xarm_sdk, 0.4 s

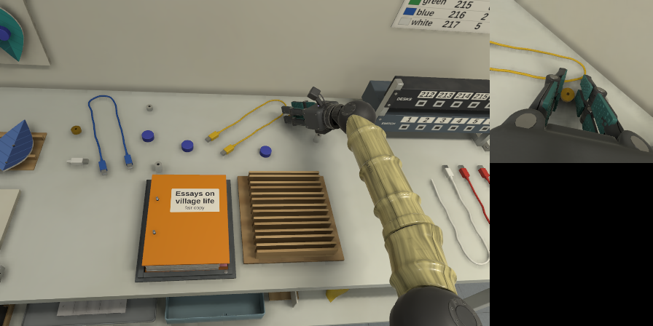R 1008 190 833, 22 77 -60, 96 -28 0, 28. Camera 306 -67 1522, 53 29 -80, 60 -79 11
arm.set_servo_cartesian([1008.0, 189.9, 832.5, -179.8, -53.2, 73.9])
arm.set_gripper_position(212)

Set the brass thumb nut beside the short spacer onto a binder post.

arm.set_servo_cartesian([1007.8, 190.4, 837.9, -179.9, -53.1, 73.9])
arm.set_gripper_position(1)
